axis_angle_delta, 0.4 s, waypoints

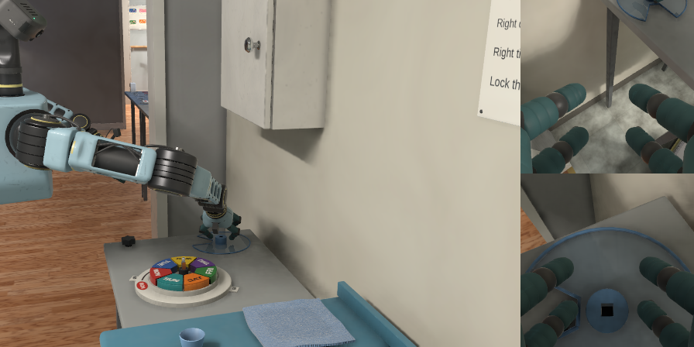R 593 -59 886, 43 56 -71, 79 -61 -1, 45, tips 19 -31 131, 19 30 131, -19 31 131, -19 -31 131. L 430 270 1000, 51 -57 -64, -74 -67 0, 29, tips 19 23 131, 19 -23 131, -19 -22 131, -19 22 131. Base. Camera -174 -1473 1490, 52 82 -26, 85 -53 3

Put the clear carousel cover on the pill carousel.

right position: 0.0 -0.2 -0.5; rotation: -0.25 -0.82 -0.52 0.2; gripper: 4.6; thumb: 0.0 0.0 0.0; index: 0.0 0.0 0.0; middle: 0.0 0.0 0.0; ring: 0.0 0.0 0.0
left position: 0.0 0.0 0.0; rotation: 0.76 -0.60 -0.26 0.1; gripper: 2.9; index: 0.0 0.0 0.0; middle: 0.0 0.0 0.0; ring: 0.0 0.0 -0.1
base: 0.0 0.0 0.0
